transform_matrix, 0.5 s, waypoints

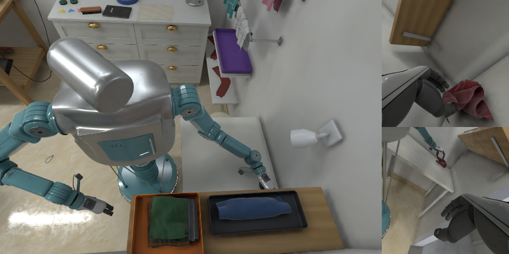R 304 -163 99, 4 7 -100, 53 85 8, 33, tips 15 23 125, 21 71 126, 4 71 125. L 425 617 61, 69 15 -71, -69 -15 -71, 41, tips 15 -19 124, 21 -75 125, 4 -75 125. Base. Camera 506 111 1079, -48 18 -86, 22 97 8
right matrix: -0.848 0.528 0.043 0.304 0.529 0.845 0.072 -0.163 0.002 0.084 -0.996 0.099; gripper: 0.033; thumb: 0.015 0.023 0.125; index: 0.021 0.071 0.126; middle: 0.004 0.071 0.125
left matrix: 0.216 -0.692 0.689 0.425 -0.976 -0.151 0.155 0.617 -0.003 -0.706 -0.708 0.061; gripper: 0.041; thumb: 0.015 -0.019 0.124; index: 0.021 -0.075 0.125; middle: 0.004 -0.075 0.125
base: 0.000 0.000 0.000

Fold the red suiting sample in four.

right thumb: 0.015 0.023 0.124; index: 0.021 0.071 0.125
left matrix: 0.217 -0.692 0.689 0.421 -0.976 -0.152 0.154 0.617 -0.002 -0.706 -0.708 0.055; gripper: 0.027; thumb: 0.015 -0.026 0.124; index: 0.021 -0.068 0.125; middle: 0.004 -0.065 0.125
